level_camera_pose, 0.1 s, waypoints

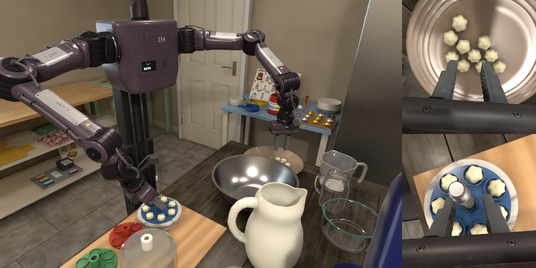R -140 554 658, 41 85 34, 64 0 -77, 35. L 344 529 981, 0 100 0, -100 0 -7, 30. Base. Camera 618, 0 43 90, 100 0 0
R465639415541585534564500423035 L586632495500600500400500493030 B500500500

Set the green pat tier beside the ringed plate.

R456625405541585534564500423035
